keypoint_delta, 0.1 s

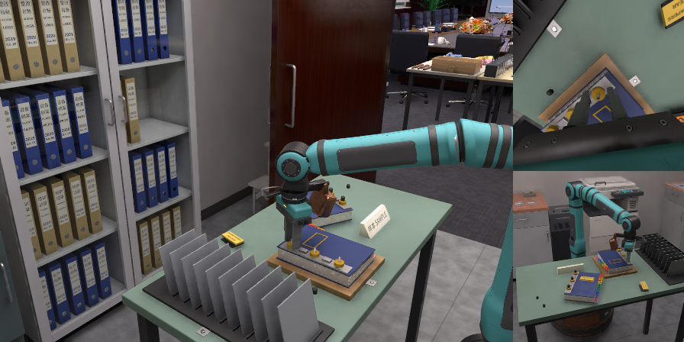R 97 617 1023, 0 100 0, -39 0 92, 32. Base. Camera 695, 0 38 93, 100 0 0

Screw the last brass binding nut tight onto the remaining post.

R501500500523500522473500478 B500500500
